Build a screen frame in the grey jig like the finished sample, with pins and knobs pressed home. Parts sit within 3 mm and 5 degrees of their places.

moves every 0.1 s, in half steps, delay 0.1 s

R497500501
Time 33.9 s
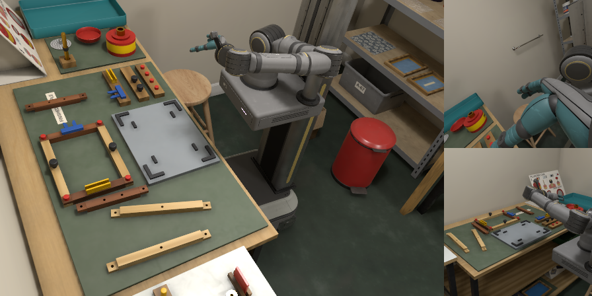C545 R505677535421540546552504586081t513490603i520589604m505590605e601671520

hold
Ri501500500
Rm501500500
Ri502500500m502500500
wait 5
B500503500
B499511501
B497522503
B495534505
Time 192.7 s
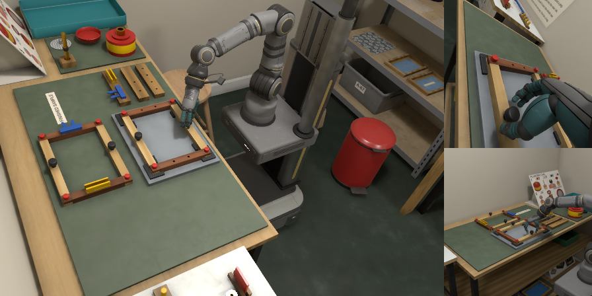C545 R500731505501600500464500407040t513513604i520565605m506566605e569670575

R495478502502502501500
R487456510501504503500
R460448532503510508500
R431458557506514513500
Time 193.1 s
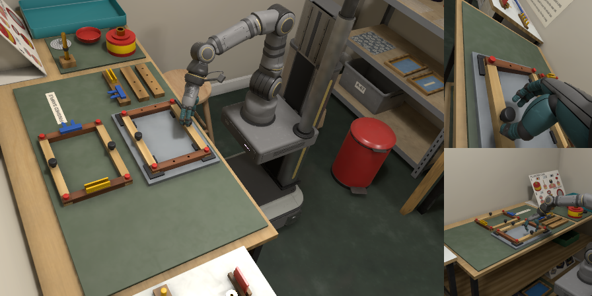C545 R499727506500600500463500407040t513513604i520566605m506566605e570670575

R404476576509520516500
R389490588510524519500
R383498592512530524500
R382502594515532527500
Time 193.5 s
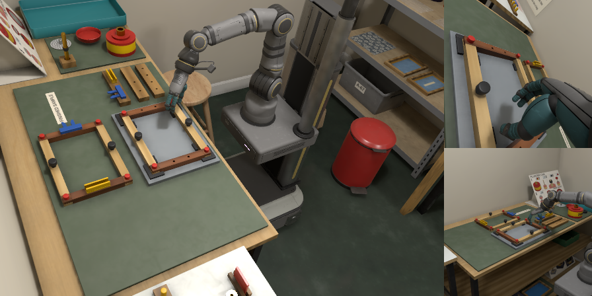C545 R483724518491599505452500412040t513513604i520566605m506566605e568670574

R383504592519536529500
R385502591521538530500
R387504587523538528500
R387504587523538528500
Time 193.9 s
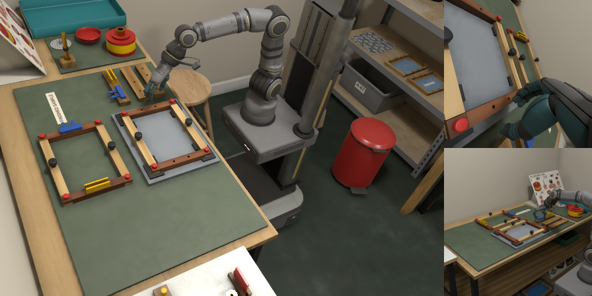C545 R466724532479596518436501423040t513513604i520566605m506566605e564670571

R384504588524538527500
R382504589525538525500e443514448
R379504590525534523500
R379506590524532520500
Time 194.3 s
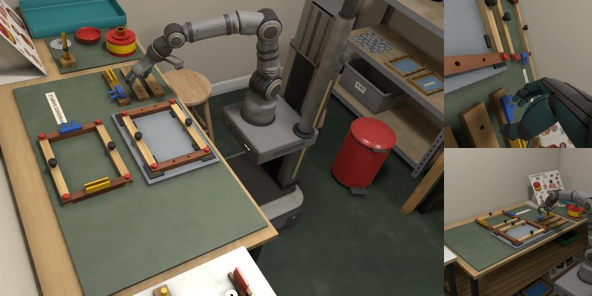C545 R448725546473590535422501437040t513513604i520566605m506566605e556672564

R380510588523528518500
R388516585520524514500
R409528570515518510500
R433536551510512508500
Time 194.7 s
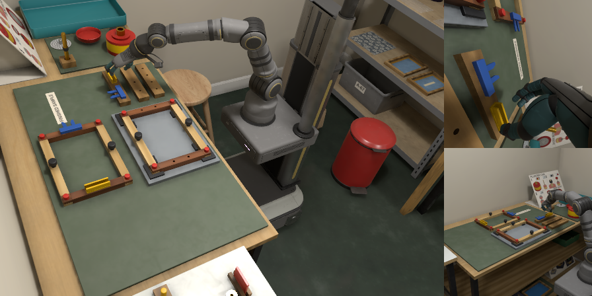C545 R431726560472583548415501448040t513513604i520566605m506566605e543678557

R461532530
R482520514503504503500
hold
hold
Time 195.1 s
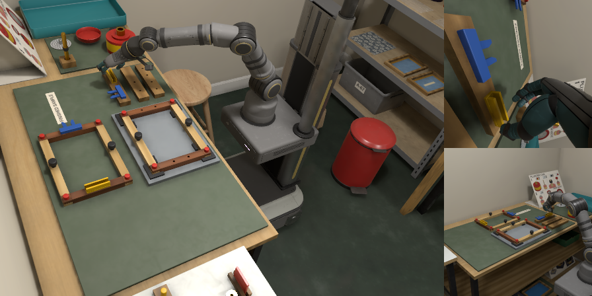C545 R426730563471581551413500451040t513513604i520566605m506566605e539681555

hold
hold
R498514499t500506500i500495500m500495500
R500524500
R500534500t500506500i500495500m500495500
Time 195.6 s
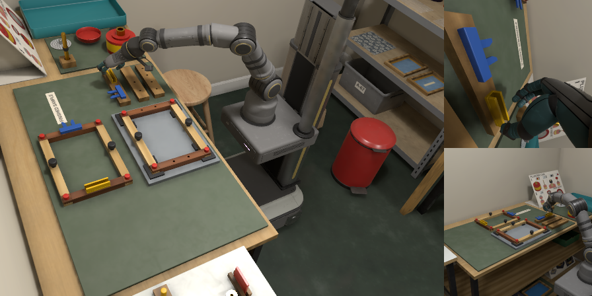C545 R426732563471581551413500451033t513517604i520562605m506563605e539681555

R500534500t500505500i500495500m500495500
R500528500t500504500i500495500m500495500
R500520500t500504500i500495500m500495500
Rt500504500i500495500m500495500
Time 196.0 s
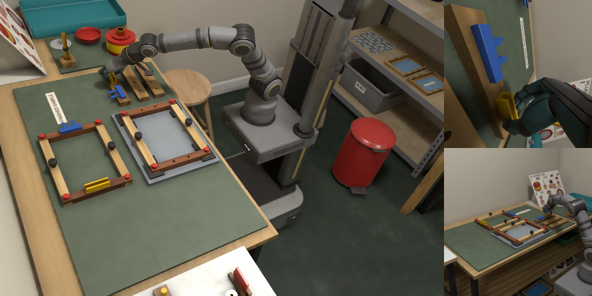C545 R426736563471581551413500451023t513521604i520557605m506557605e538682555

Rt500504500i500495500m500495500
Rt500504500i500495500m500495500
Rt500499500i500494500m500497500
Rt500506498i499497499m500498499
